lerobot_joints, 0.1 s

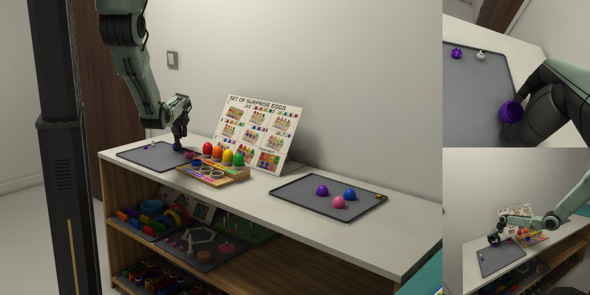R joints -66 31 62 13 -57 -22, 313 654 798, 0 0 -100, 10 99 0, 25, tips 19 24 148, 20 84 150, 8 52 88, -13 49 79. Torso joints 668. Camera 45 -1455 1468, 21 93 -31, 97 -23 -1
{"j1.pos": -65.6, "j2.pos": 30.5, "j3.pos": 61.7, "j4.pos": 13.0, "j5.pos": -57.4, "j6.pos": -22.1, "grip.pos": 22, "thumb_x.pos": 19.5, "thumb_y.pos": 24.4, "thumb_z.pos": 148.5, "index_x.pos": 19.9, "index_y.pos": 84.3, "index_z.pos": 149.7, "middle_x.pos": 7.9, "middle_y.pos": 52.3, "middle_z.pos": 88.3, "ring_x.pos": -13.3, "ring_y.pos": 48.6, "ring_z.pos": 78.5, "t1.pos": 668.0}

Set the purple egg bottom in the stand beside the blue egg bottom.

{"j1.pos": -65.6, "j2.pos": 30.2, "j3.pos": 63.2, "j4.pos": 12.9, "j5.pos": -58.5, "j6.pos": -21.9, "grip.pos": 8, "thumb_x.pos": 20.4, "thumb_y.pos": 37.8, "thumb_z.pos": 146.5, "index_x.pos": 21.9, "index_y.pos": 71.4, "index_z.pos": 147.3, "middle_x.pos": 7.9, "middle_y.pos": 52.3, "middle_z.pos": 84.5, "ring_x.pos": -13.3, "ring_y.pos": 48.3, "ring_z.pos": 74.7, "t1.pos": 668.1}
